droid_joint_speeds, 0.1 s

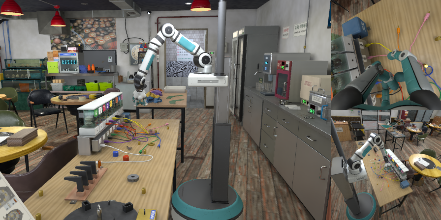R joints -22 47 107 -51 44 -43, 556 54 1039, 13 -53 -84, -29 79 -54, 39, tips 0 28 100, 19 -6 147, 16 22 108, -16 22 108, -20 -6 147. Torso joints 919. Base. Camera 106 2040 1418, 12 -97 -21, -99 -12 -1

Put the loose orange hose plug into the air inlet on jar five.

[0.23, -0.06, 0.10, 0.26, 0.04, 0.26, 0.76, 0.000, 0.000, 0.000, 0.000, 0.000, 0.000, 0.000, 0.000, 0.000, 0.000, 0.000, 0.000, 0.000, 0.000, 0.000, 0.000, 0.000, 0.000, 0.00]
